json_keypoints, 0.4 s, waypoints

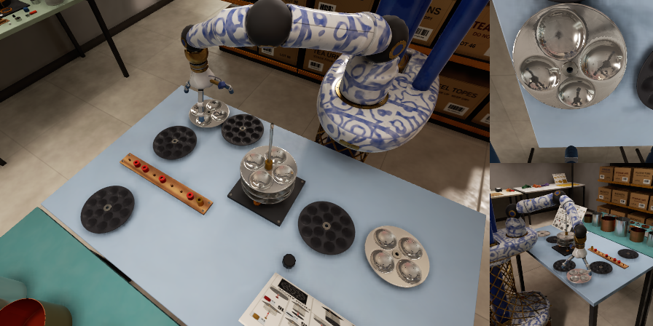R 242 -496 852, 0 1 -100, 84 -54 -1, 142, tips 0 -103 132, 89 51 133, -89 51 133. Base. Camera 798 46 1515, -48 -33 -82, -53 85 -3
{"arm": {"points": [242.6, -497.1, 972.5, 173.9, -452.1, 853.2, 310.1, -540.0, 851.8], "thumb": [0.0, -102.7, 132.0], "index": [89.0, 51.3, 133.4], "middle": [-89.0, 51.3, 133.3]}, "base": [0.0, 0.0, 0.000]}

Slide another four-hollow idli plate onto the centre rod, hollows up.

{"arm": {"points": [241.7, -497.9, 959.9, 173.2, -453.4, 840.3, 309.5, -541.2, 839.6], "thumb": [0.0, -103.4, 131.8], "index": [88.7, 50.8, 133.1], "middle": [-89.0, 51.1, 133.0]}, "base": [0.0, 0.1, 0.000]}
